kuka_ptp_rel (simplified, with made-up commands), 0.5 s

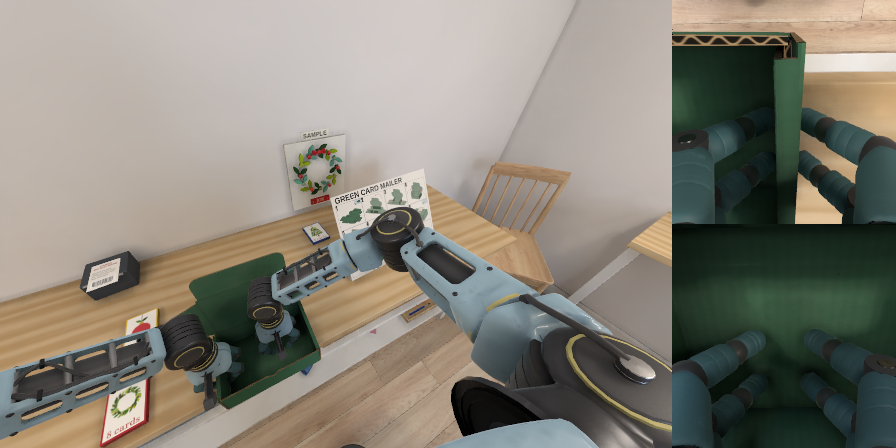R joints 79 16 -113 87 78 -63 -12, 438 -28 819, 3 1 -100, 3 100 1, 27, tips 18 -21 131, 19 22 132, -19 20 131, -19 -21 131. L joints 84 33 -118 104 72 -60 -14, 422 115 828, 7 -1 -100, 3 100 -1, 11, tips 19 14 128, 19 -13 128, -19 -13 128, -19 14 129. Torso joints 751. Base. Camera 129 -40 1461, 68 -36 -64, -47 -88 0

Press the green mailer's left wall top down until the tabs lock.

R: GRIP(29.9)
R: SET_thumb({thumb_x 1.0, thumb_y -0.6, thumb_z -1.0})
R: SET_index({index_x 0.0, index_y -1.3, index_z 0.0})
L: PTP_REL {A1 4.99, A2 7.00, A3 5.53, A4 4.30, A5 10.30, A6 -3.29, A7 -8.29}
L: GRIP(12.0)
L: SET_thumb({thumb_x 0.0, thumb_y 0.5, thumb_z 0.1})
L: SET_middle({middle_x 0.0, middle_y -1.9, middle_z 0.0})
L: SET_ring({ring_x 0.0, ring_y 1.2, ring_z 0.1})
